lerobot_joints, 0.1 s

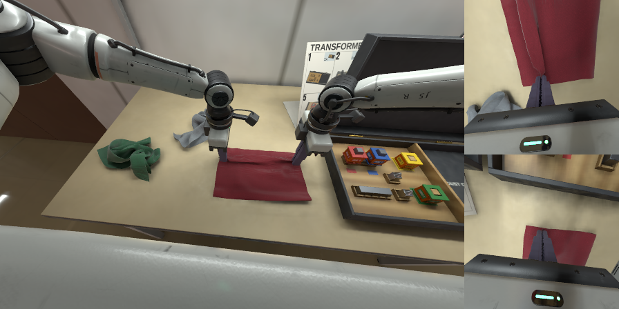R joints 108 36 -125 102 -80 64 -32, 459 -186 817, 0 0 -100, -100 -1 0, 2. L joints 103 19 -117 96 101 -66 -18, 448 69 819, 0 0 -100, -100 0 0, 2. Torso joints 309. Base. Head 6 54. Camera 142 7 1268, 58 6 -81, 10 -100 0
{"right_j1.pos": 107.9, "right_j2.pos": 35.9, "right_j3.pos": -124.6, "right_j4.pos": 101.8, "right_j5.pos": -79.6, "right_j6.pos": 64.1, "right_j7.pos": -31.6, "right_grip.pos": 2, "left_j1.pos": 103.4, "left_j2.pos": 19.1, "left_j3.pos": -117.2, "left_j4.pos": 96.4, "left_j5.pos": 100.8, "left_j6.pos": -66.2, "left_j7.pos": -18.1, "left_grip.pos": 2, "t1.pos": 309.3, "forward.pos": 0.0, "left.pos": 0.0, "turn_left.pos": 0.0, "pan.pos": 5.7, "tilt.pos": 54.4}

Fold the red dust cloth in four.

{"right_j1.pos": 107.9, "right_j2.pos": 36.0, "right_j3.pos": -124.6, "right_j4.pos": 101.8, "right_j5.pos": -79.6, "right_j6.pos": 64.2, "right_j7.pos": -31.7, "right_grip.pos": 2, "left_j1.pos": 103.3, "left_j2.pos": 18.9, "left_j3.pos": -117.3, "left_j4.pos": 96.1, "left_j5.pos": 100.8, "left_j6.pos": -66.5, "left_j7.pos": -17.9, "left_grip.pos": 0, "t1.pos": 309.3, "forward.pos": 0.0, "left.pos": 0.0, "turn_left.pos": 0.0, "pan.pos": 5.8, "tilt.pos": 54.4}
